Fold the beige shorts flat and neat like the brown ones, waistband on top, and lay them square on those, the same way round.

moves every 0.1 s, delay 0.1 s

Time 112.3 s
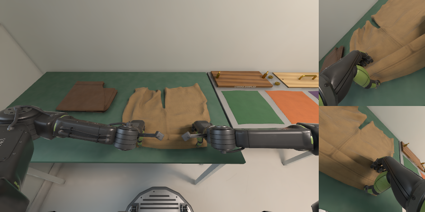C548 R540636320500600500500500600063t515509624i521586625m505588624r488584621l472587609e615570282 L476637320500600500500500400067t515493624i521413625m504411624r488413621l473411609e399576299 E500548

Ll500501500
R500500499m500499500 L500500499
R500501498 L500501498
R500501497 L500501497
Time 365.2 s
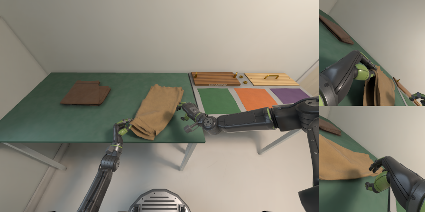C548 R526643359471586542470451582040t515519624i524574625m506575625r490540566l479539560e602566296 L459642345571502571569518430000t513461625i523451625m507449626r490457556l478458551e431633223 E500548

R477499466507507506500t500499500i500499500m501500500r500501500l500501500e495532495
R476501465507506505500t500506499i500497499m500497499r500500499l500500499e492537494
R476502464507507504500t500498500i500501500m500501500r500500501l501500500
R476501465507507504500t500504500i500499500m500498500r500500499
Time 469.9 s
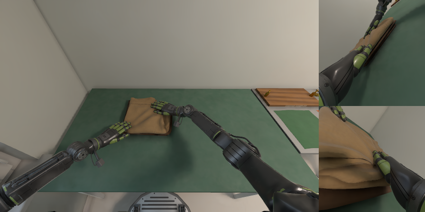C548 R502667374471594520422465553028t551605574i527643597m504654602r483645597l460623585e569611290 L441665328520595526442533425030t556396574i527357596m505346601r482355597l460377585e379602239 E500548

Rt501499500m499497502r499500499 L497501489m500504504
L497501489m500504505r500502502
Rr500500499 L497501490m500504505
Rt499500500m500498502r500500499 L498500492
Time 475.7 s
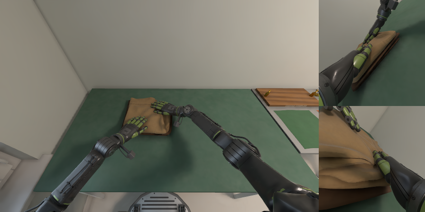C548 R502667374471594520422465553028t551605574i527643596m504653602r483645597l460623585e568611290 L466661334514595527455531416030t556396574i526356596m504347602r483355597l460377585e406626238 E500548

L500508499
Rr499497503
hold
Li500501501m501501500
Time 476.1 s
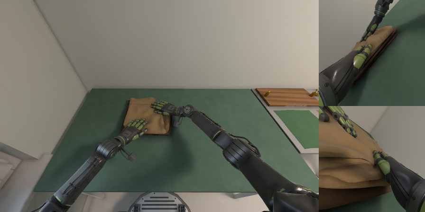C548 R502667374471594520422465553028t551605574i527643597m504653602r482645597l460623585e568611290 L466666334514595528455531416031t556396574i526356596m504346602r483355597l460377585e406626237 E500548

hold
Li501501502
L500501499m500501501
Rr500498503
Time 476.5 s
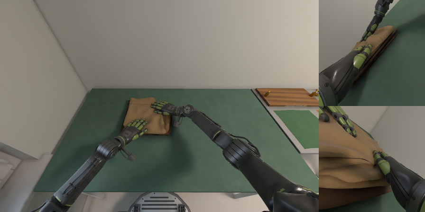C548 R502667374471594520422465552028t551605574i527643597m504653602r482645597l460623585e568611290 L466666334514595528455531416030t556396574i527356596m505346601r483355597l460377585e406626237 E500548

Rm501498502
L500501499i500502502m500501502
hold
Li500501501
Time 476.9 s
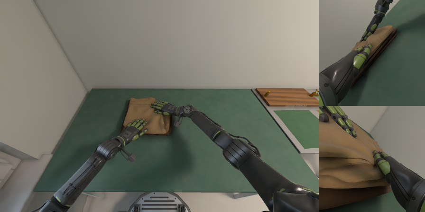C548 R502667374471594520422465553028t551605574i527643597m504653602r482645598l460623585e568611290 L466666334515595528456532416030t556396574i527356597m505346601r483355597l460377585e406626237 E500548

L500502498i500502501r499500501
L501502496
L501501494m499502502
L500501492i500502502r500501501
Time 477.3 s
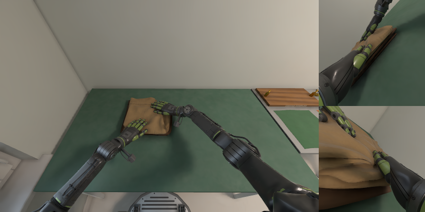C548 R502667374471594520422465553028t551605574i527643597m504653602r482645598l460623585e568611290 L466666333515595528456532416030t556396574i527356596m504346601r482354597l460377585e407626236 E500548

L500501490i500502503
Rm500498502 L500501489
Rr499497502 L500501489m501502503
L500501489r501501500
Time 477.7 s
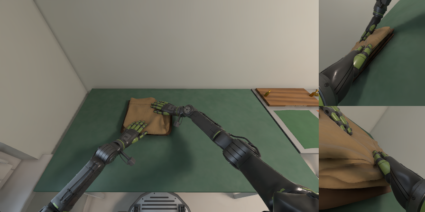C548 R502667374471594520422465553028t551605574i527643597m504653602r482645598l460623585e568611290 L466666329515595528456532416030t556396574i526356596m503346601r482355597l460377585e406626233 E500548

L500501489
Ri501496505r500498502 L501501488i502503504m501503503
L501501488r500501501
L501501489
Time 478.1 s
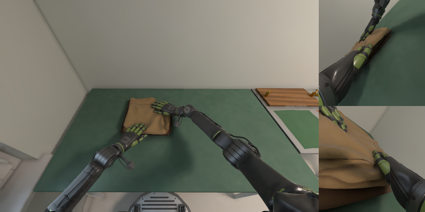C548 R502667374471594520422465552028t551605574i527644597m504653602r482645597l460623585e568611290 L466666325514595528456532416030t556396574i525356596m504346602r483355597l460377585e406625229 E500548

Rr500498503 L501501489
L500501489i502503503
L500502489i502503503m501503503
L501501489i502502502
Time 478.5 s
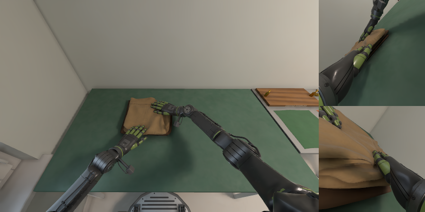C548 R502667374471594520422465552028t551605574i527644597m504653602r482645597l460623585e568611290 L466666322515595528456532416030t556396574i526357598m504346602r482355597l460377585e406625226 E500548

L501501489r501501502
L500501490
L500501493i501500500m501502502
Rm501499502 L501500495m501502502
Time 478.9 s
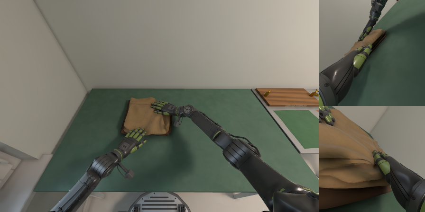C548 R502667374471594520422465553028t551605574i527644597m504653602r482645597l460623585e568611290 L466666318514595528456532416029t556396574i528358599m504347602r483355598l460377585e405624222 E500548

L501500498i500500499r500501501
L500501499i499499499
Li499498498m501501502
L500501499
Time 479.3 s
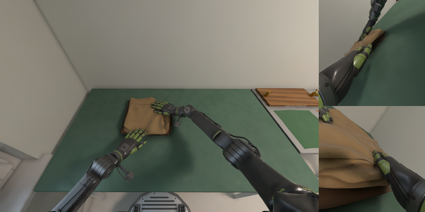C548 R502667374471594520422465553028t551605574i527644597m505654602r483645597l460623585e568611290 L466666317514595528456532416029t556396574i528357598m504347602r483356598l460377585e405624221 E500548

Ri500495504 Lm501501502
Rm500498502 L500501500
L500502500
Lm501502501
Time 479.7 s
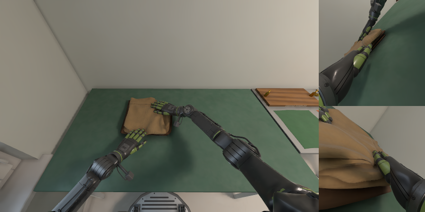C548 R502667375471594520422465553028t551605574i527643597m505653602r482645597l460623585e568611290 L466667317514595528456532416030t556396574i527356597m505346602r483355598l460377585e405624221 E500548

Rr499498503 L501501499r499500501
Ri500496505
hold
Rr500499501
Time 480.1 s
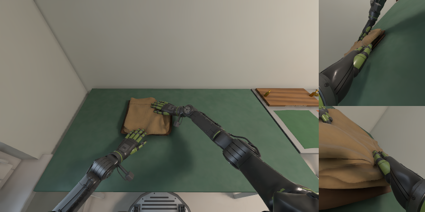C548 R502667375471594520422465553028t551605574i527643596m505654602r482645598l460623585e568611290 L466667317514595528456532416030t556396574i527356597m505346601r482355597l460377585e405624221 E500548

Rr499500500 Lr499501500
Rr500499500
hold
Rr500497502 L500498500500500500500
L500494500m500502503l499500500
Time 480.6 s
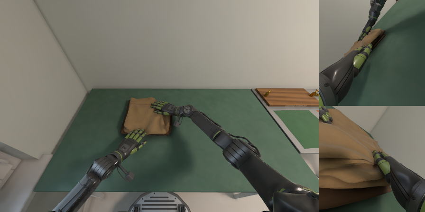C548 R502667374471594520422465553028t551605574i527643597m504654602r482645597l460623585e568611290 L466667317514595528456532416030t556396574i527356597m505346601r482355597l460377585e406624221 E500548

L501489499499500501500
Rr500498503 L501482500m500501502r501500500
Ri501496505 L501476500m500499499l501500500
L500475500
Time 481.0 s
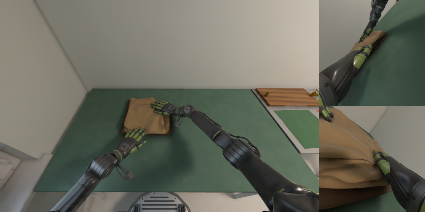C548 R502667374471594520422465553028t551605574i527643597m504654602r482645597l460623585e568611290 L466662317514595528456531416029t556396574i527356597m505348604r482355597l459377585e405624221 E500548

L501477500
L503483502
L506488505
Ri500495505m500497502 L514491510500500499500
